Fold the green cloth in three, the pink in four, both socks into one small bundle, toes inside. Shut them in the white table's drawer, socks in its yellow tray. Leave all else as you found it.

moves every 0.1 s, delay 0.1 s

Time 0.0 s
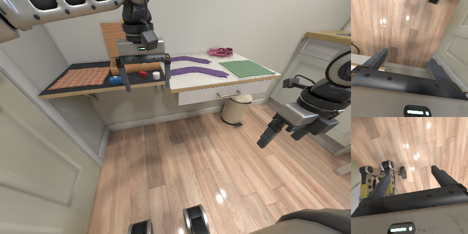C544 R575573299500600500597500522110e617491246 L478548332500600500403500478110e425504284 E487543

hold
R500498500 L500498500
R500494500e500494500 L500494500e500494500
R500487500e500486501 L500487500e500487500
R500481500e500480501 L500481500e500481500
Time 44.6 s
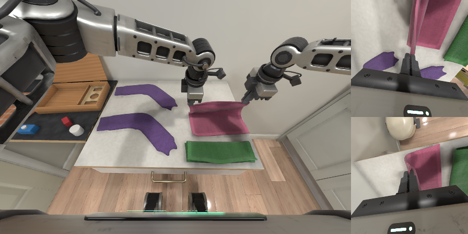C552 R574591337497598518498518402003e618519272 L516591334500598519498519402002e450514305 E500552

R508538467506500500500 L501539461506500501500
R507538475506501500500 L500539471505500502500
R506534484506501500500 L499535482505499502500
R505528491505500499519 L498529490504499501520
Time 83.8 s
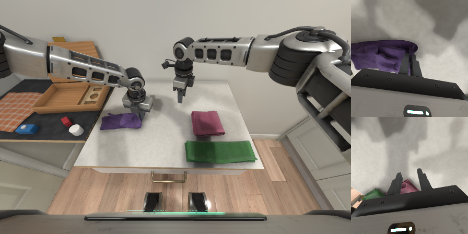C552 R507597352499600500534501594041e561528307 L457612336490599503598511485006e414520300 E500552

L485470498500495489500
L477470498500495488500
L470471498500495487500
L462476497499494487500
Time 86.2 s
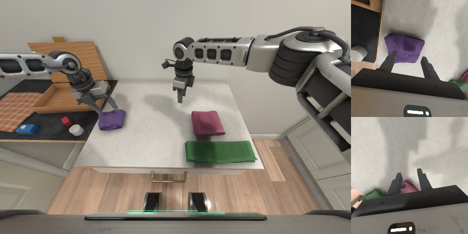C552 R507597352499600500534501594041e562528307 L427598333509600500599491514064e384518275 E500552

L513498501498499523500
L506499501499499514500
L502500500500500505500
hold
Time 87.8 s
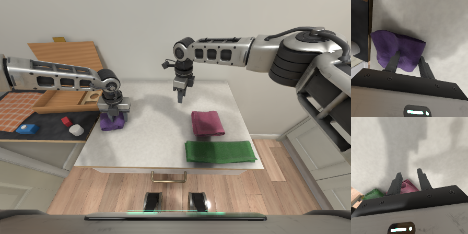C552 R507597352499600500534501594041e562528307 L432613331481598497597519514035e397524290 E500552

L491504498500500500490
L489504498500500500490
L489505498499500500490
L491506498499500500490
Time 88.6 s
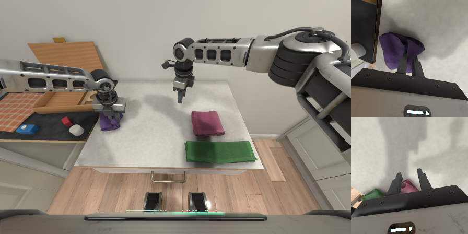C552 R507597352499600500534501594041e561528307 L428613331482598498597518514013e394524287 E500552

L497506498499499500494
L497507498499500500494
L497507498499500501494
hold
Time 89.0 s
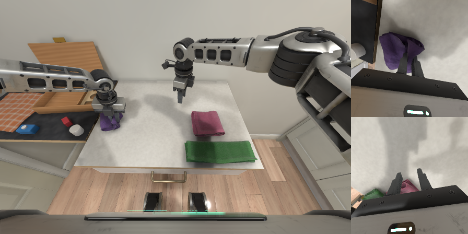C552 R507597352499600500534501594041e561528307 L428613331482598498597518514012e394524287 E500552

L497507498499500500500
hold
hold
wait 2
L495497498499500498500
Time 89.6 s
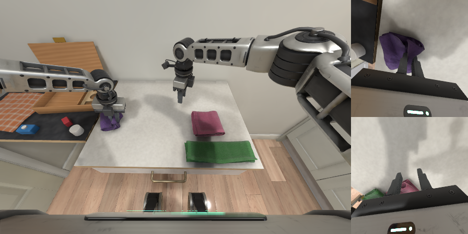C552 R507597352499600500534501594041e561528307 L428613331482598498597518514012e394524287 E500552

L493485497500500495500
L491469496500500494500
L493455494500500494500
L500448490500500494500e484481477
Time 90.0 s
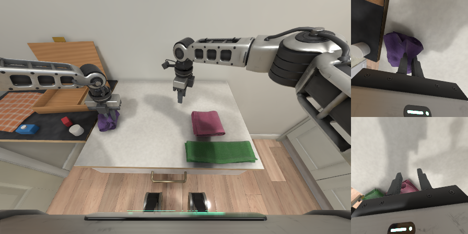C552 R507597352499600500534501594041e562528307 L426606330487599498598513514011e389521282 E500552

L507450486501500494500e487481478
L514458483501500494500e491487483
L518468483500500494500
L516479486
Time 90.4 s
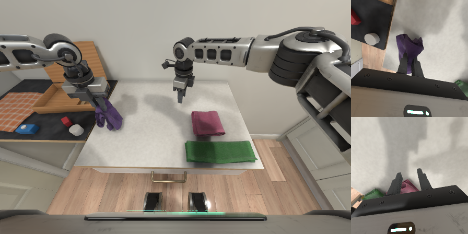C552 R507597352499600500534501594041e562528307 L428585324496600500599504514011e383514272 E500552

L511486490500500498500
L506493495
hold
hold
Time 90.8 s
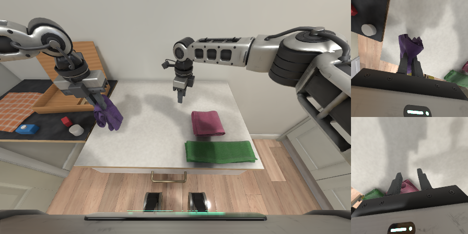C552 R507597352499600500534501594041e562528307 L433578320500600500599500514011e382513270 E500552

L500501500500500499500
hold
L500500500
hold
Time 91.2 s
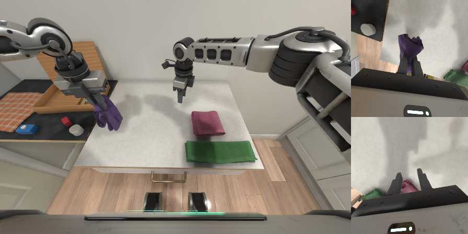C552 R507597352499600500534501594041e562528307 L433578320500600500599500514011e382513270 E500552

hold
hold
hold
hold
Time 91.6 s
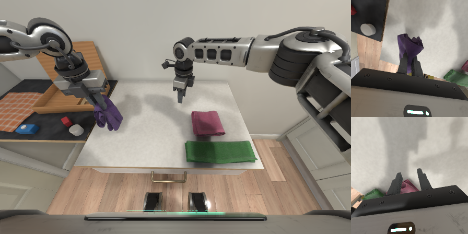C552 R507597352499600500534501594041e562528307 L433578320500600500599500514011e382513270 E500552

hold
hold
B496500507
B488500519
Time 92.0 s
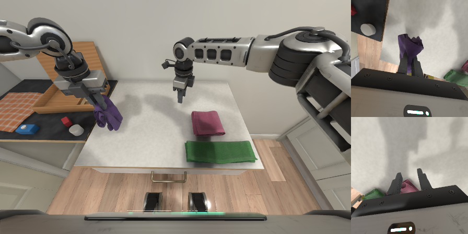C552 R507597352499600500534501594041e562528307 L433578320500600500599500514011e382513270 E500552

R499499499 B478499535
L499499498 B470499549
R499499499 L499500498 B463498560
R499500500 L499500499500499500500 B459498567
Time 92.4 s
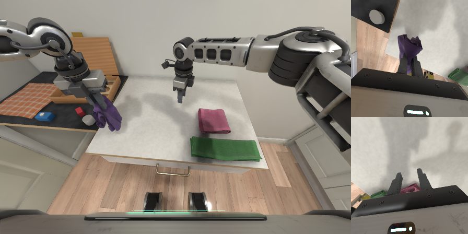C552 R507597352499600499534501594041e561528306 L433578320500600500599500514011e382513270 E500552

B456497572
B455497573
R500500500 B457497571
B461497566
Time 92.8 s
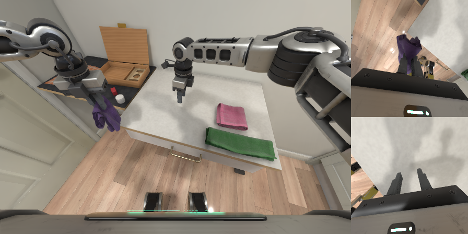C552 R507597352499600499534501594041e561528307 L433578320500600500599500515011e382513270 E500552

B466498557
B473499545
B481499531
R502501501 B490499516
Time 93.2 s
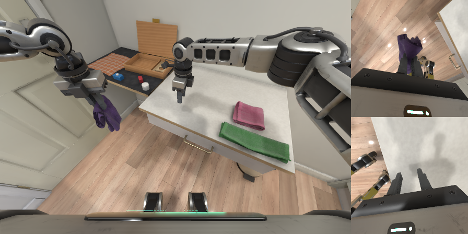C552 R507597352500600500534500594041e561528307 L433578320500600500599500515011e382513270 E500552

R503501501 L502500502 B493500502
B485501490
L500500500 B470501481
B455501474
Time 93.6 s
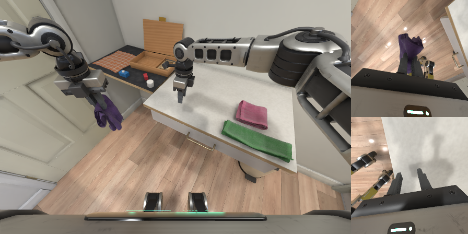C552 R507597352500600499534501594041e562528306 L434578320500600499599500515011e382513270 E500552

B445501468
R501499499 L501500500 B441502466
B442502467
B448501470
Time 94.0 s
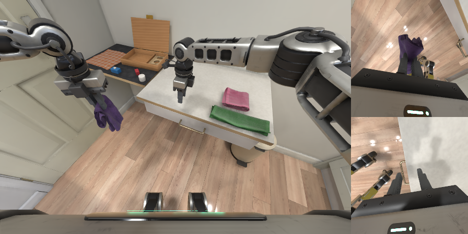C552 R507597352499600499534501594041e562528307 L433578320500600499599500515011e382513271 E500552

B459501476
R499501501 L500500501 B474501484
L499501501
L499501501
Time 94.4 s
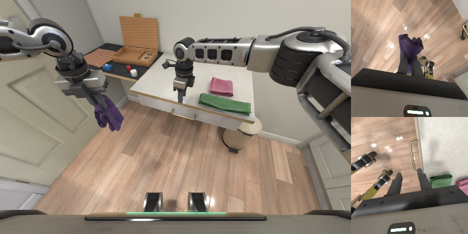C552 R507597352499600500534500594041e562528307 L434578320500600500599500515011e382513271 E500552

hold
hold
hold
hold
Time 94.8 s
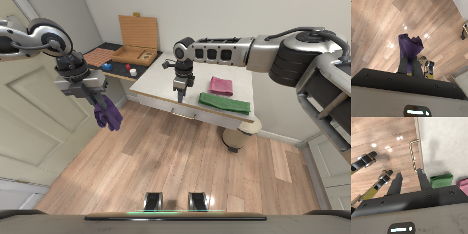C552 R507597352499600500534501594041e562528307 L433578320500600499599500515011e382513270 E500552

hold
hold
hold
hold
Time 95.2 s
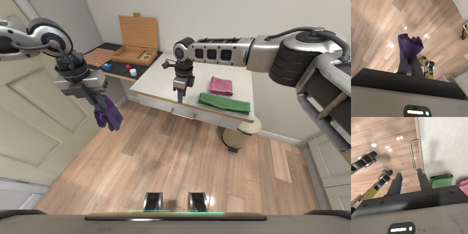C552 R507597352499600500534501594041e562528307 L433578320500600500599500515011e382513270 E500552

hold
hold
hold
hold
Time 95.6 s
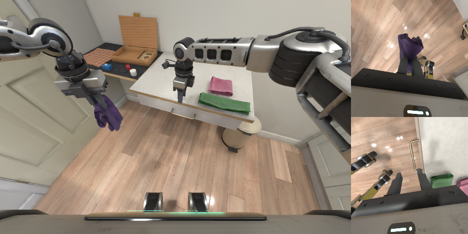C552 R507597352499600500534501594041e562528307 L433578320500600500599500515011e382513270 E500552

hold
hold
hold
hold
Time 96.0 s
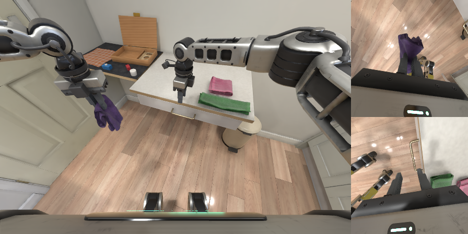C552 R507597352499600500534501594041e562528307 L433578320500600500599500515011e382513270 E500552

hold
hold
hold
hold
